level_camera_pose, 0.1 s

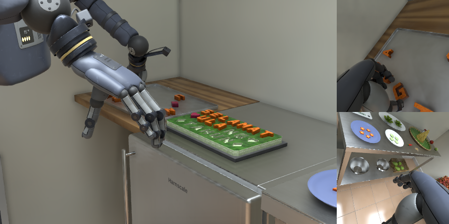R -76 259 714, 0 100 0, 98 0 -21, 96, tips 15 -12 123, 21 106 124, 4 106 125, -13 107 122, -28 104 102. L -111 471 1749, 0 100 -1, 17 -1 -99, 26, tips 15 -18 125, 15 -75 125, 6 -43 74, -10 -40 66, -22 -39 59. Base. Camera 510, 0 30 95, 100 2 0
R481565428500600500598500479096t500500500i500500500m500500500r500500500l500500500 L472618687500600499517499401026t500500500i500500500m500500500r500500500l500500500 B500500500

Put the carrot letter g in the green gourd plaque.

L472619687500600499517499401027t500501500i500499500
